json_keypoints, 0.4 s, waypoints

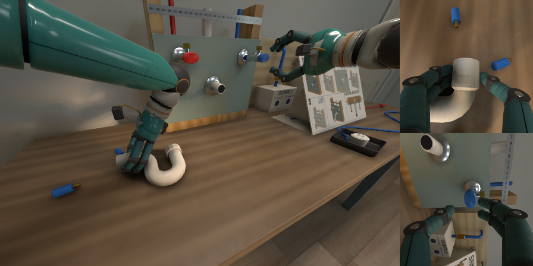R 579 -352 257, 98 18 -12, 12 -1 99, 38, tips 0 -28 145, 12 27 147, -12 27 146. L 507 92 27, -4 57 -82, 98 18 8, 43, tips 0 30 146, 12 -30 147, -12 -29 147. Base. Head -14 30. Camera 196 -22 265, 84 -21 -50, -24 -97 0
{"right": {"points": [462.0, -372.6, 270.6, 575.9, -351.4, 227.9, 582.8, -351.7, 285.5], "thumb": [0.0, -28.1, 145.3], "index": [11.5, 27.2, 147.0], "middle": [-11.5, 26.8, 146.5]}, "left": {"points": [511.7, 22.7, 125.1, 537.4, 97.2, 29.4, 476.0, 86.0, 24.6], "thumb": [0.0, 30.1, 145.5], "index": [11.5, -29.9, 146.7], "middle": [-11.5, -29.5, 146.8]}, "base": [0.0, 0.0, 0.000], "head": [-0.244, 0.523]}

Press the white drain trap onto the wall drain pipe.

{"right": {"points": [437.9, -380.3, 293.8, 524.8, -364.0, 207.6, 554.1, -360.2, 257.3], "thumb": [0.0, -27.5, 145.4], "index": [11.5, 27.3, 147.0], "middle": [-11.5, 27.3, 146.4]}, "left": {"points": [511.7, 22.9, 124.7, 528.2, 95.7, 28.2, 485.1, 87.8, 24.9], "thumb": [0.0, 9.6, 139.8], "index": [11.5, -14.7, 142.9], "middle": [-11.5, -14.1, 143.1]}, "base": [0.1, 0.1, 0.000]}
